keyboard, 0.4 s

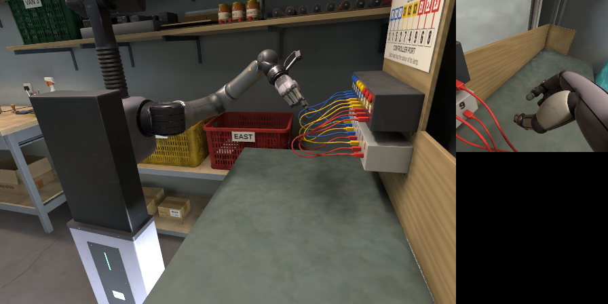R 215 188 763, 60 77 -20, -25 -5 -97, 16, tips 12 20 104, 13 59 106, 6 37 62, -8 34 55. Base. Camera 521, -3 39 92, 100 7 0

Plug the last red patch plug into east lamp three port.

> a59 r22 w4
